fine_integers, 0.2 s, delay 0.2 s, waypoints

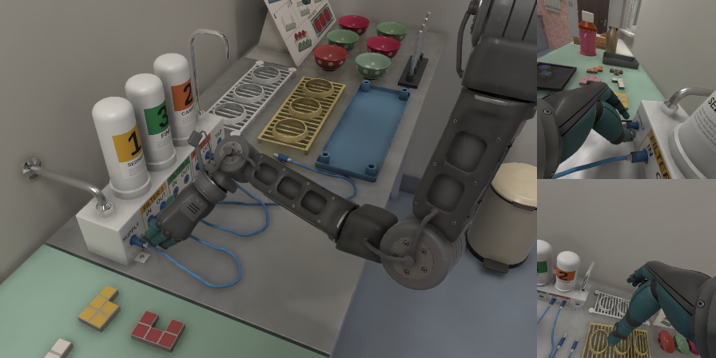R 461 -32 406, 8 5 -100, 96 -26 7, 96, tips 15 -12 123, 21 106 124, 4 106 125, -13 107 122. L 551 393 79, 71 10 -70, 14 -99 0, 11, tips 15 -28 124, 15 -66 125, 6 -43 73, -10 -40 65. Base. Camera 94 859 737, 31 -69 -65, -91 -41 0
46097,-3185,40626,24847,18990,1493,9600,1493,-1202,12307,2112,10564,12424,394,10632,12533,-1255,10668,12163,55058,39277,7938,-28389,-1940,-12032,1121,1459,-2833,12431,1534,-6568,12549,601,-4340,7266,-1008,-4033,6541,0,0,0

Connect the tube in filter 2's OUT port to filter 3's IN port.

46105,-3323,40619,24840,18983,1482,9600,1492,-1200,12307,2113,10562,12425,393,10631,12533,-1256,10666,12164,51757,30520,8823,-27492,-4595,-11687,1069,1457,-2808,12421,1519,-6536,12530,634,-4311,7380,-1009,-4048,6608,-1,-18,-1
